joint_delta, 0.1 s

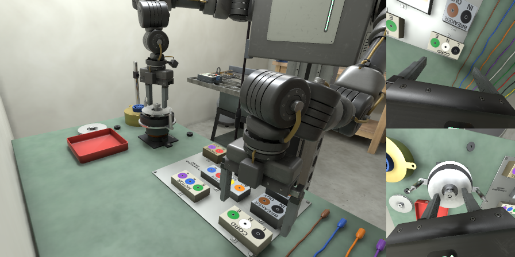R joints 97 49 -114 116 -71 -4 141, 451 -338 1006, 1 0 -100, -25 97 0, 53. L joints 42 -9 0 67 -19 -111 24, 641 153 959, 0 0 -100, 0 100 0, 110. Torso joints 862. Base. Camera 956 278 1253, -69 -60 -40, -67 74 3

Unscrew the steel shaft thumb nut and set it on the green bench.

R500499500499500500500460 B500500500
